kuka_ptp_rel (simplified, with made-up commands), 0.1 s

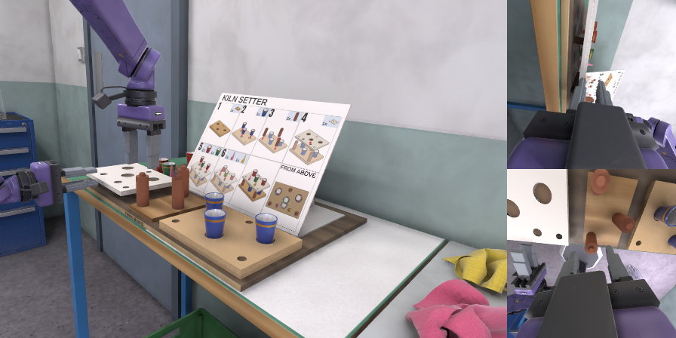R joints 123 -17 48 71 -16 -73 43, 475 116 128, 0 0 -100, 62 -78 0, 52. L joints -32 48 143 132 -109 89 -14, 367 261 57, 94 34 0, 0 0 100, 22. Torso joints 747. Base. Camera 388 -639 307, 42 87 -25, 91 -42 6

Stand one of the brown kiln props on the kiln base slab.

R: PTP_REL {A1 0.06, A2 0.08, A3 -0.01, A4 0.12, A5 -0.01, A6 0.07, A7 -0.04}
L: PTP_REL {A1 0.99, A2 0.57, A3 -1.30, A4 -0.23, A5 -0.27, A6 1.26, A7 -0.31}
